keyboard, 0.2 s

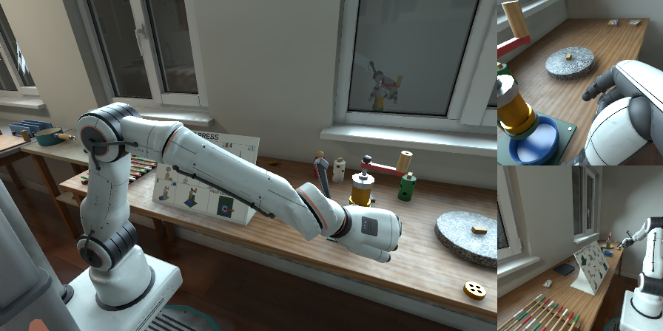R 265 479 531, 18 74 65, 96 2 -29, 88, tips 21 -8 177, 22 141 178, 9 62 105, -14 58 93, -30 56 85. Base. Camera 1397, -3 46 89, 100 7 0

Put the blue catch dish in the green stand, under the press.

esc
